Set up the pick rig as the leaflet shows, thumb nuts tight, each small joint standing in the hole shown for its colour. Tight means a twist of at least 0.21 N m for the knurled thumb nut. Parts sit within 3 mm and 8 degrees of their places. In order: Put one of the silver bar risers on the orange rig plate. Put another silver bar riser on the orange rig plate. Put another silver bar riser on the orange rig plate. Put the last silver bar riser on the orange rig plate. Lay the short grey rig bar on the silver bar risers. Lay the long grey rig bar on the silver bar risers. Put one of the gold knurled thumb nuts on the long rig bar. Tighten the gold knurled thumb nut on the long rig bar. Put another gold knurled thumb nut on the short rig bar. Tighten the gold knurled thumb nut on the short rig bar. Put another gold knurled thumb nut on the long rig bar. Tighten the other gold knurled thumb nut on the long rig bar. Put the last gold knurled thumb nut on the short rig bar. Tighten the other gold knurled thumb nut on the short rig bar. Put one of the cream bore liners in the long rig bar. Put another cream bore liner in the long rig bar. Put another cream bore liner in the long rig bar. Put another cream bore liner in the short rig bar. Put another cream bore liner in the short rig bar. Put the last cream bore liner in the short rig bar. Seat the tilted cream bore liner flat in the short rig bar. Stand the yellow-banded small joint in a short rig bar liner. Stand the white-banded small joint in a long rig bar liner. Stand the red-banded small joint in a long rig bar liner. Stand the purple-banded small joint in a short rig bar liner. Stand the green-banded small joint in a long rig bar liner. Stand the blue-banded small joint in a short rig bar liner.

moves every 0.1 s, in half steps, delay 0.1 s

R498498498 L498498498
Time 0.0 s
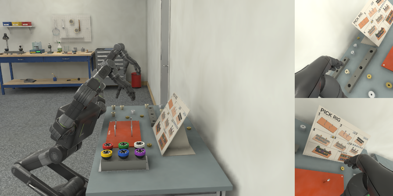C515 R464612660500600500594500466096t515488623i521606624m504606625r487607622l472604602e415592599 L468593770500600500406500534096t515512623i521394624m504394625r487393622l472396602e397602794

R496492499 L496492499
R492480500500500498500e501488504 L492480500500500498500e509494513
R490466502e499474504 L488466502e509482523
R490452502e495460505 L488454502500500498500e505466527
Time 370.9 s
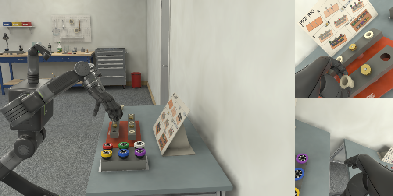C515 R454599532500600500591500459096t515488623i521606624m504606625r487607622l472604602e371583502 L445650669500600500400500500026t515474624i524433625m506432625r490457556l478458551e392583742

hold
hold
hold
L498502500
L498506500
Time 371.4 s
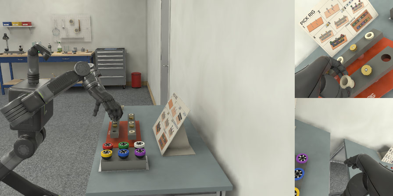C515 R454599532500600500591500459096t515488623i521606624m504606625r487607622l472604602e371583502 L445650669500600500400500500026t515474624i524433625m506432625r490457556l478458551e392583742

L496508501
L496510503
L498510502
L498510502
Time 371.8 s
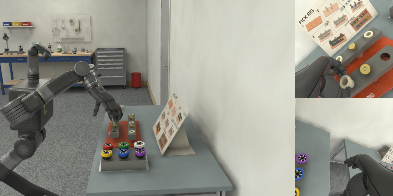C515 R454599532500600500591500459096t515488623i521606624m504606625r487607622l472604602e371583502 L445652669500600500400500500026t515474624i524433625m506432625r490457556l478458551e392584742

L498514500
L498498502
hold
hold
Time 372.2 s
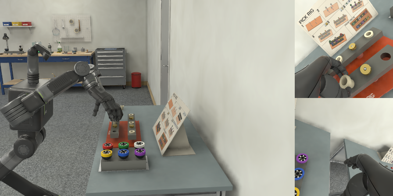C515 R453599532500600500591500459096t515488623i521606624m504606625r487607622l472604602e371583502 L445652670500600500400500500026t515474624i524433625m506432625r490457556l478458551e392585742

hold
hold
hold
L496492501
L496488501
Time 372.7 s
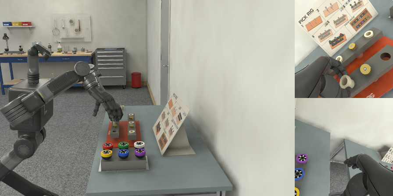C515 R454599532500600500591500459096t515488623i521606624m504606625r487607622l472604602e371583502 L445652669499600500400499500026t515474624i524433625m506432625r490457556l478458551e392585742

L498486502
L498488502
hold
hold
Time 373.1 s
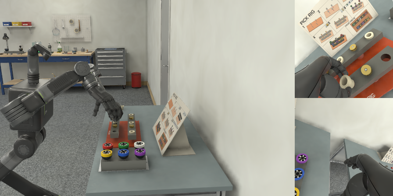C515 R454599532500600500591500459096t515488623i521606624m504606625r487607622l472604602e371583502 L445650669500600500400500500026t515474624i524433625m506432625r490457556l478458551e392584742

hold
L498500502502500498500
L496502503
L496506501
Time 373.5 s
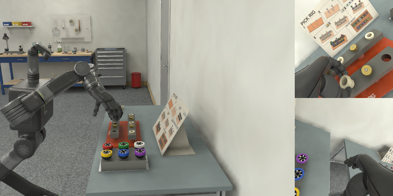C515 R454599532500600500591500459096t515488623i521606624m504606625r487607622l472604602e371583502 L445650670500600501400500500026t515474624i524433625m506432625r490457556l478458551e392584742

L496508503
L498510502
L498510502
L498510500
